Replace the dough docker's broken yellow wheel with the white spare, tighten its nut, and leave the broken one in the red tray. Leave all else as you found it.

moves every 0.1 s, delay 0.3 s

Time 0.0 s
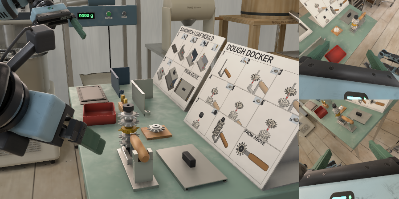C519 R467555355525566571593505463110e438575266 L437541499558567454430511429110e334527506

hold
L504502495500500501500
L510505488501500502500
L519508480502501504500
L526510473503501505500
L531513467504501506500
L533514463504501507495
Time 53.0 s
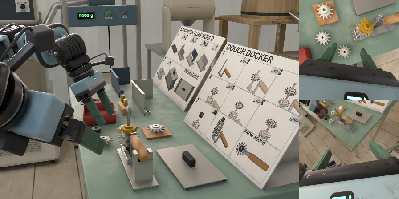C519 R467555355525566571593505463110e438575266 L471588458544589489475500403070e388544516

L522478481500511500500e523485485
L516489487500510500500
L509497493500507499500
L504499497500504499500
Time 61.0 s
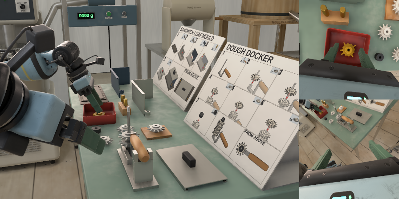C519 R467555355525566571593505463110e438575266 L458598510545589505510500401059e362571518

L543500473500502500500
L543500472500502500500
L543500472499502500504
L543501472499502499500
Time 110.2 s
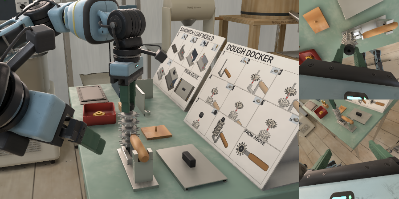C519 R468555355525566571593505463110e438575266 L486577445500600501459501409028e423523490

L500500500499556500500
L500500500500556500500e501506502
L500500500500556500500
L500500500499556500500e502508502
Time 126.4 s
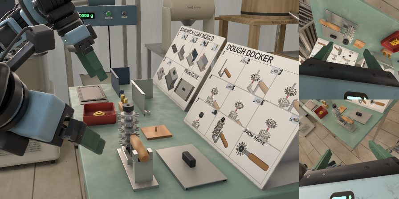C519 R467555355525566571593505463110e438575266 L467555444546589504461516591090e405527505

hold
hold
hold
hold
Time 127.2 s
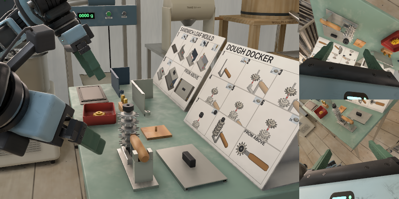C519 R467555355525566571593505463110e438575266 L467555444547588504461516591090e404527506

hold
hold
hold
hold
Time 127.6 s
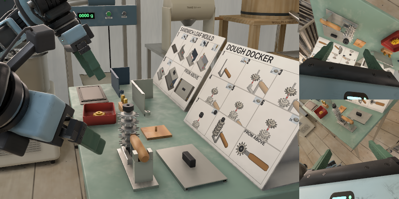C519 R467555355525566571593505463110e438575266 L467555444547588504461516591090e404527506

done
